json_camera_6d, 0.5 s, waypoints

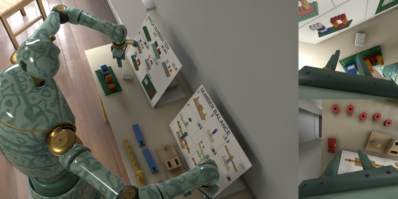R 207 376 1289, 2 59 81, -72 -55 42, 55. L -151 -208 1754, 2 59 81, -25 79 -56, 48. Base. Camera 1374, -2 -60 -80
{"right": {"position": [0.207, 0.376, 1.289], "rotation": [-0.691, 0.591, -0.416, -0.723, -0.552, 0.416], "gripper": 0.055}, "left": {"position": [-0.151, -0.208, 1.754], "rotation": [0.968, 0.193, -0.162, -0.251, 0.787, -0.563], "gripper": 0.048}, "base": [0.000, 0.000, 0.000]}

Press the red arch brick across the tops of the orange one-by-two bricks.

{"right": {"position": [0.246, 0.446, 1.292], "rotation": [-0.884, 0.391, -0.256, -0.466, -0.707, 0.531], "gripper": 0.055}, "left": {"position": [-0.151, -0.208, 1.755], "rotation": [0.967, 0.195, -0.164, -0.254, 0.787, -0.562], "gripper": 0.048}, "base": [0.000, 0.000, 0.000]}
